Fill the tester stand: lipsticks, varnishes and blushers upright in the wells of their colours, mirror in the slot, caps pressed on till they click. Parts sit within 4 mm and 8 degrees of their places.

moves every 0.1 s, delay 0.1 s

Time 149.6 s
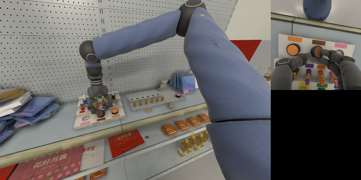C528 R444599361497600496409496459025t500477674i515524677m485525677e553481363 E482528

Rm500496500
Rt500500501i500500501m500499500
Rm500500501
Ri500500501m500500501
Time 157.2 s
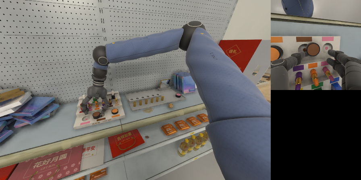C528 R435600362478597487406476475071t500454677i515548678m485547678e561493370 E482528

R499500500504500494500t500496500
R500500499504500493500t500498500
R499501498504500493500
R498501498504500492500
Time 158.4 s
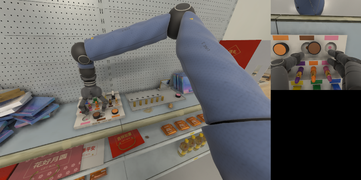C528 R435599362495600499404495473074t500452677i515548678m485548678e545483364 E482528

hold
hold
R501500499500500498500
R503497497m500495501
R504497492500498498500
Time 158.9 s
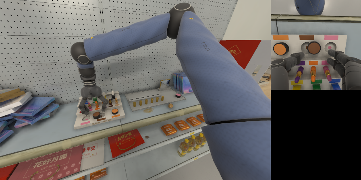C528 R435599362496600499404496473073t500452677i515548678m485547678e545482364 E482528

R505497489500497498500m500498500
R505498489500497498500m500502500
R505499491500497499500m500503499
R503501494
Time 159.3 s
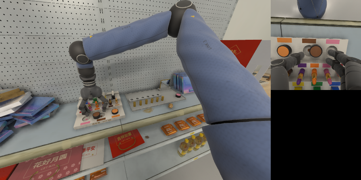C528 R438598359498600499405498469072t500452677i515548678m485544679e545481363 E482528

R501501496
Rm500501500
hold
hold
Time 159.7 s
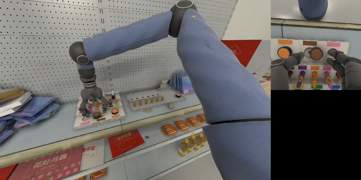C528 R438599358498600499405498468073t500452677i515548678m485546678e545481363 E482528

R500501498500499501500t500504500i500496500m500496500
R500504497t500512500i500488500m500488500
R500505497501499501500t500512500i500488500m500488500
R499505498t500512500i500488500m500488500
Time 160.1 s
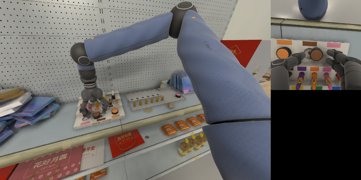C528 R438600357497600499406497467056t500461677i515539678m485538678e546482364 E482528

R499504498m500494500
R499503498t500504499i500497499m500497499
Rt500503500i500497500m500497500
R499500499t500504500i500495500m500495500
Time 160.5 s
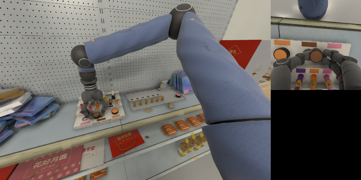C528 R438602357497600499406497467042t500467676i515533678m485532678e546483364 E482528

hold
Rt500501500i500499500m500499500
Rt500505498i500498499m500497499
Rt500509497i500495498m500494498
Rt500510497i500494498m500493498
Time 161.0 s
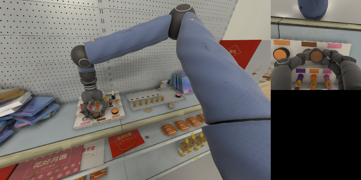C528 R438602357497600499406497467038t500470676i515530678m485530678e546483365 E482528

Rt500510497i500493498m500492498
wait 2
R500496498t500509498e500498498
R500493498e501496497
R499490499e501496497
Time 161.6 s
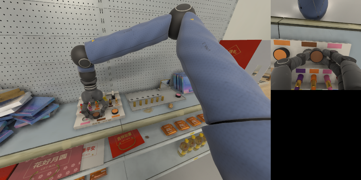C528 R438601357497600499406497467037t500470676i515530678m485530678e546482363 E482528

R499489499e502496498
R499490499
R500492499
hold
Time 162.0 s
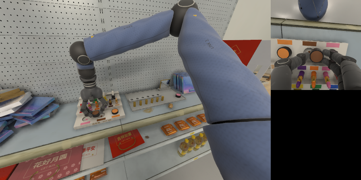C528 R438598357497600499406497467037t500470676i515530678m485530678e547480362 E482528

hold
hold
R504498501
R509498504
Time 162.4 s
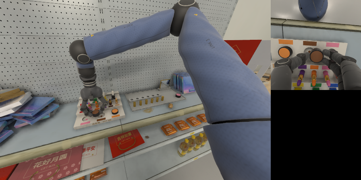C528 R439597357497600499406497467037t500470676i515530678m485530678e548480362 E482528

R513501506
R513506507
R508508504
R503507500
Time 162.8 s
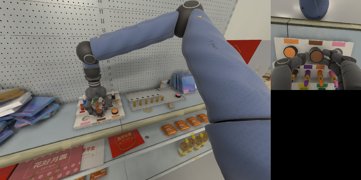C528 R444599360496600499406496467037t500470676i515530678m485530678e552482364 E482528

hold
R499501499
hold
hold
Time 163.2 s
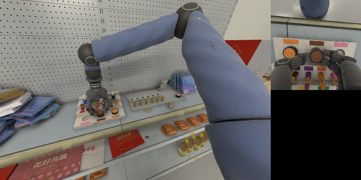C528 R444601360497600499406497467037t500470676i515530678m485530678e552483364 E482528

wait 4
R500500499501500501500
R500501499502500501500
R500502499
R499503499
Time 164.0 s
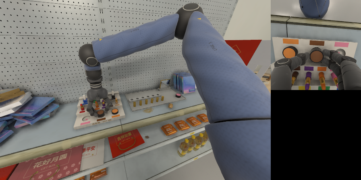C528 R444601360496600501406496467037t500470676i515530678m485530678e552483364 E482528

R499504499
R500503499
R500499499
Rt500502500i500499501m500499500
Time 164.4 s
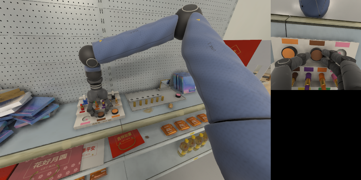C528 R444602361496600501406496467030t500474675i515527676m485526677e553483365 E482528

hold
hold
hold
R499501498
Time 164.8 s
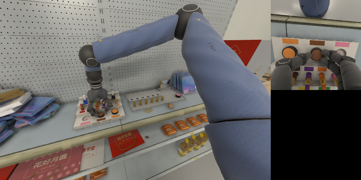C528 R444602361496600501406496467032t500473676i515528678m485526677e552483365 E482528

Rt500502499m500500501
R500500498t500501500i500499500m500500501
R500498498t500499500i500501500m500501500
Rt500498500i500502500m500502500
R500497499t500497500i500503500m500503500
R501494500500502500500t500496500i500505500m500505500
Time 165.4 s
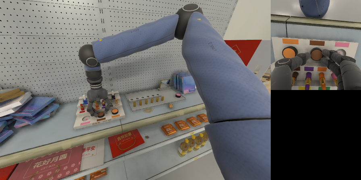C528 R444601360496600501406496467035t500471676i515529678m485528677e553483365 E482528

R504489501500504500500t500490500i500510500m500511500
R516485505500506500500t500482500i500516500m500518500
R529482510500508500500
R541483515500508500500e544497494
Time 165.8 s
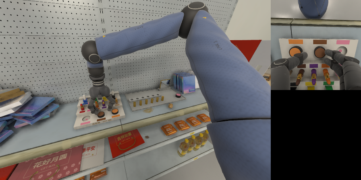C528 R451596363495600501403496475065t500456676i515543678m485543678e562482364 E482528

R547485518499509500500e548498493
R549488519499509500500e549502493
R549490519500508499500e548504492
R551493520500507499500e547506491
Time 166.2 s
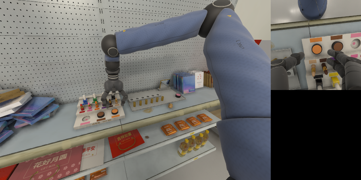C528 R472591372495600501401495487072t500452676i515546678m485546677e583482360 E482528

R551493520500507499500e545502487
R551493520500507499500e541492479
R550495519500507499500e539494479
R550495519500507499500e540503484
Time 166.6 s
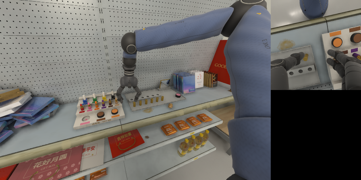C528 R493589381495600501400495497072t500452676i515546678m485547677e602480352 E482528

R551496520500507499500e540511487
R551496521501507499500e539513487
R551497520501507499500e537514487
R550496520500507499500e534512486
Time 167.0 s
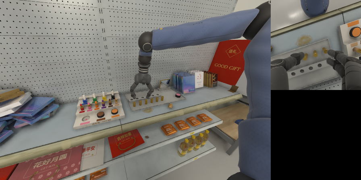C528 R515588390495600501400495508072t500452676i515546678m485547677e619485346 E482528

R550497520500507499500e532513486
R551498520500507498500e530514487
R551498520501507498500e529514487
R550498520501507499500e527514487
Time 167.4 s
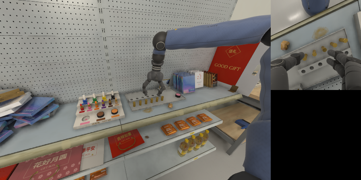C528 R537587399495600501402495518072t500452676i515546678m485547677e633491340 E482528

R551498520500507499500e525515488
R551499520500507499500e523515489
R550500521501507498500e521514490
R550500521501508498500e517510489
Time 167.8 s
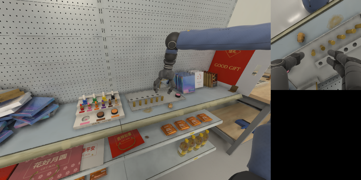C528 R559588408495600501404495528072t500452676i515546678m485547677e644497334 E482528

R551501520500508499500e514506488
R550501520500508499500e512503489
R550502520501508498500e510503491
R547503519501508498500e508504493
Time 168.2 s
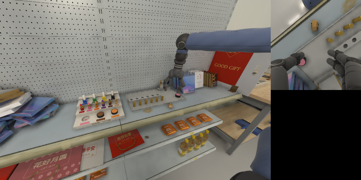C528 R581589417495600501408495539072t500452676i515546678m485547677e650499329 E482528

R542504516500508499500e506505496
R532505513500508499500e505506499
R524508509501508498500
R514509505501506498500
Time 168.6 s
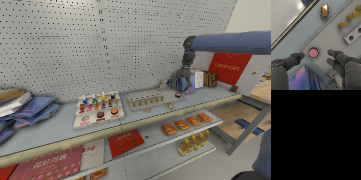C528 R596593423496600501413496549072t500452676i515546678m485547677e652502327 E482528

R505507501
R500503499
R499500499
hold
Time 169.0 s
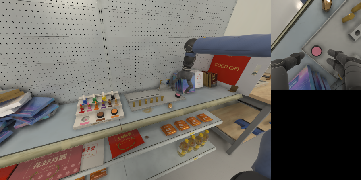C528 R597595424497600502414497551072t500452676i515546678m485547677e653503328 E482528

R499498499
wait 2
R498506499t500506500i500494500m500494500
R497513499t500512500i500488500m500488500
R498518500i500488500
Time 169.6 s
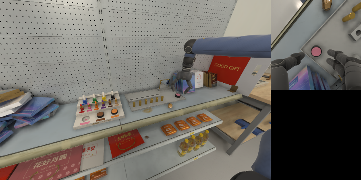C528 R597598424497600502414497551063t500457676i515542678m485542677e653505328 E482528

R498517500t500511500i500488500m500489500
R499514499i500494500m500494501
R499510498t500503500i500498500m500498500
R499505498t500502500i500497500m500498500
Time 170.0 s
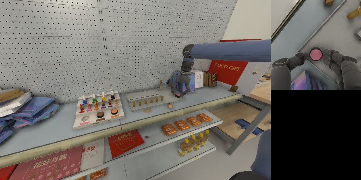C528 R596605424497600502414497551043t500467676i515532678m485532678e654508329 E482528

R499502499t500504500i500496500m500495500
R499499499t500502500i500498500m500498500
Rt500506499i500496499m500496499
Rt500509497i500493498m500495498
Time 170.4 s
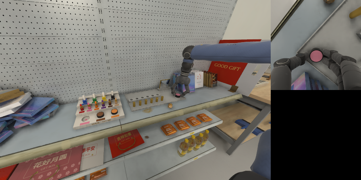C528 R596606424497600502414497551039t500468676i515530678m485530678e654508330 E482528

hold
Rt500508498m500494499
Ri500492498
Rt500508498m500493499
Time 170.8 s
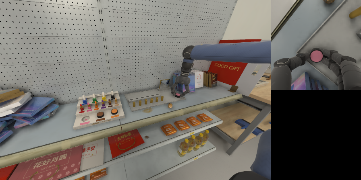C528 R596606424497600502414497551037t500470676i515530678m485529677e654508330 E482528

hold
R499496499t500506499i500495499m500496499
R499493499
R499489498
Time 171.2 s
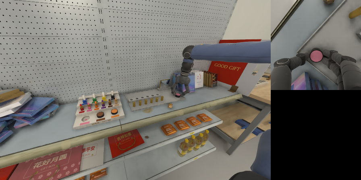C528 R596605424497600502414497551038t500469676i515530678m485529678e654508329 E482528

R500487498
R500489499
R499492499
hold
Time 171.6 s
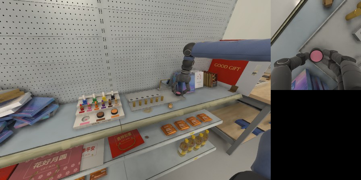C528 R596601424497600502414496551038t500469676i515530678m485529678e654507329 E482528

hold
hold
R497493497500498500500e497495500
R492487495500496500500
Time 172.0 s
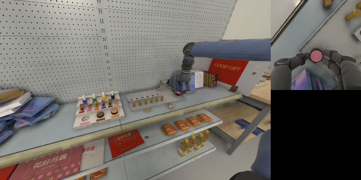C528 R596601424497600502414497551038t500469676i515530678m485529678e653506329 E482528

R479482490500493500500
R466481485500492500500
R456483482500491500500e487487506
R451486480500491500500e485485507
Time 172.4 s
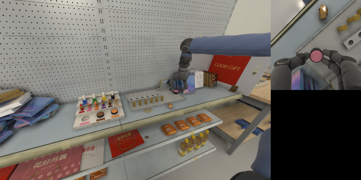C528 R583594419497600502409497541038t500469676i515530678m485529678e650500329 E482528

R448488479500492500500t500507498i500494499e484486509
R448490478499492501500t500508498i500493499m500495499e483488510
R448492478499492501500t500509497i500492498m500494498e482488510
R448493478499493501500m500494499e480488511
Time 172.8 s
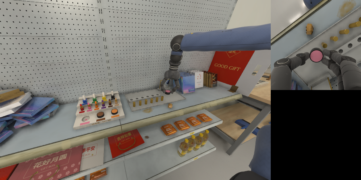C528 R562590410497600501404497529037t500469676i515529678m485529678e642493333 E482528

R447493478500493501500t500510498i500492498m500493499e479488512
R447494478500493501500e478490513
R447495477499493501500e476490513
R446496477499493501500e473489514
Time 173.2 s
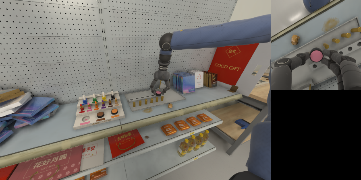C528 R540588401497600501402497519037t500470677i515529678m485529678e631487338 E482528

R447496478500493501500e472489514
R447497478500493501500e472490514
R448497478499494501500e469491514
R447498478499494501500e468492515
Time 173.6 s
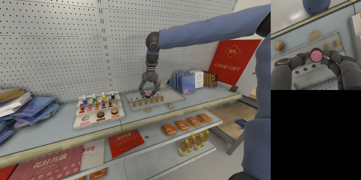C528 R518587392497600500401497510037t500470677i515529678m485529678e617480344 E482528

R447498478500493501500e467492514
R447498478500493501500e465492514
R448499478500494501500e464494513
R448499479499494501500e463494513
